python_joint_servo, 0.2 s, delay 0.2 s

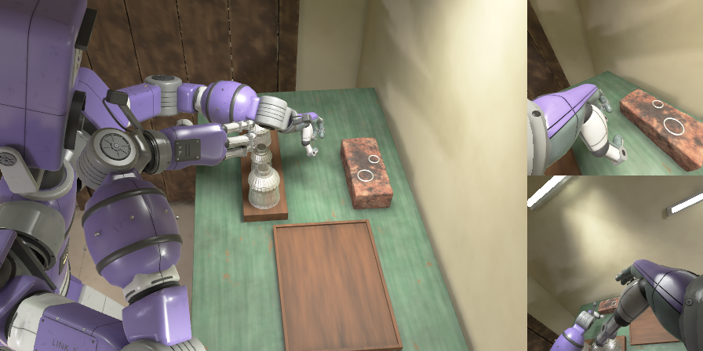R joints 120 27 -50 136 -117 86 -48, 359 91 491, 8 87 -49, 100 -7 4, 96, tips 15 -12 123, 21 106 124, 4 106 125, -13 107 122. L joints 51 62 -27 99 26 -76 108, 561 458 115, 45 -13 -88, -27 -96 1, 30, tips 16 -16 107, 16 -78 108, 6 -44 74, -10 -40 66. Torso joints 446. Base. Camera 495 -559 1060, -6 69 -72, 100 8 -1
right.servo_j([2.101, 0.469, -0.874, 2.380, -2.042, 1.498, -0.835])
right.gripper.move(0.096)
right.move_thumb(0.015, -0.012, 0.123)
right.move_index(0.021, 0.106, 0.124)
right.move_middle(0.004, 0.106, 0.125)
right.move_ring(-0.013, 0.107, 0.122)
left.servo_j([0.894, 1.087, -0.475, 1.730, 0.453, -1.328, 1.881])
left.gripper.move(0.030)
left.move_thumb(0.016, -0.016, 0.107)
left.move_index(0.016, -0.078, 0.108)
left.move_middle(0.006, -0.044, 0.074)
left.move_ring(-0.010, -0.040, 0.066)
torso.move(0.446)
base.move(0.000, 0.000, 0.000)

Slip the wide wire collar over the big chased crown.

right.servo_j([2.101, 0.470, -0.872, 2.381, -2.041, 1.497, -0.835])
left.servo_j([1.240, 0.697, -0.624, 1.300, 0.152, -1.513, 1.998])
left.move_thumb(0.015, -0.016, 0.107)
left.move_ring(-0.010, -0.041, 0.065)
